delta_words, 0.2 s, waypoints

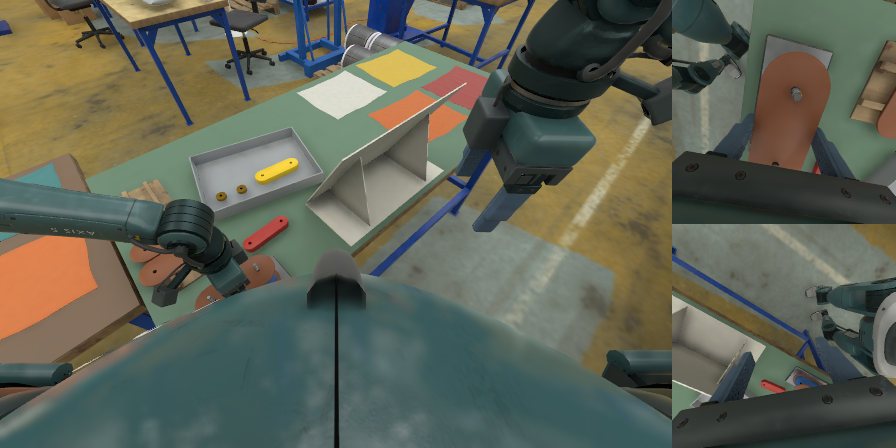R 173 237 212, 0 100 1, -4 1 -100, 80. L -202 496 196, 0 100 0, -68 0 74, 71. Base. Head 0 55. Camera 1421, 0 82 57, 100 0 0

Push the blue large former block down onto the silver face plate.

L down 2 tipaway 0 close 4 B500500500 E500500
